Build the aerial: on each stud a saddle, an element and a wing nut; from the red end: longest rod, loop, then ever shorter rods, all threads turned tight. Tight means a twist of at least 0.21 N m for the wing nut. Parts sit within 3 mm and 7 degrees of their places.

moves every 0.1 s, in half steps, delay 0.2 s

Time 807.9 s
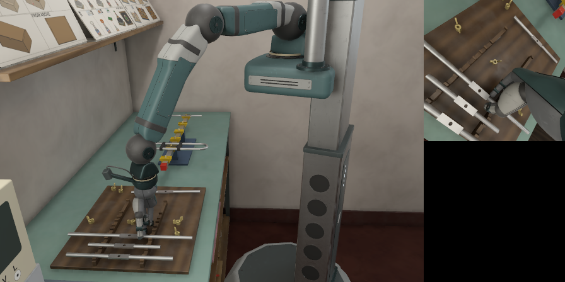C523 R449646442495580440507560580006t515531624i516562626m507544574e495517485

Rt500504500i501494500
Rt500504500
Rt500503499i501495498
Rt500506497i501492496m500500498
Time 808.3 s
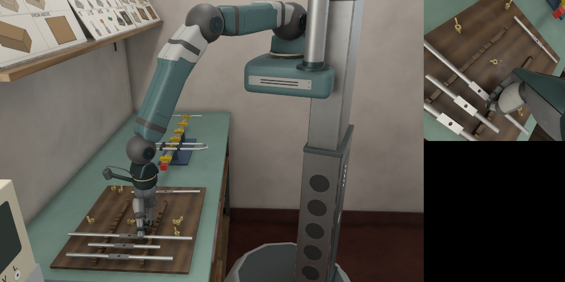C523 R449646442495580440507560580001t515535625i516557627m507544574e495517485

Rt501509496i502490495m500500497
Ri502491497m500500497
R500494500t501510497m500500497
R500490500i501491497m500500497
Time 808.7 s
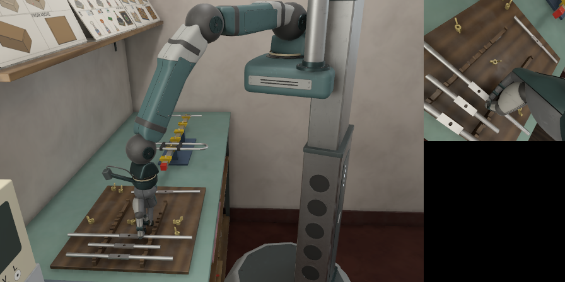C523 R449646442495580440507560580000t515535624i517555625m507544571e495517485

R500486500t501509498m500500497
R501486502
R501488502m500500497
hold
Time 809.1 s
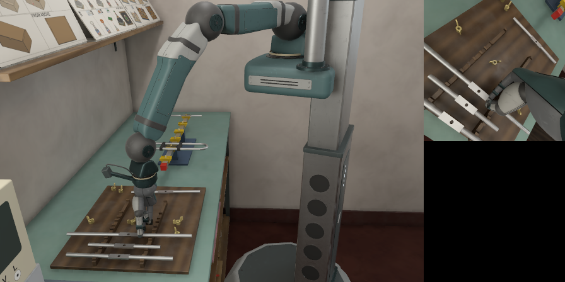C523 R449644442495580440507560580000t515535624i516555625m507544568e495515485

hold
Rm500500497
R500498500
R500488500
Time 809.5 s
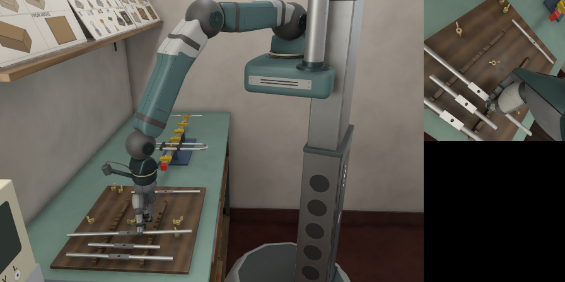C523 R449643442495580440507560580000t515535624i516555625m507544565e495514486

R501476502
R502462514
R505452534500498500500
R510458572498496501500
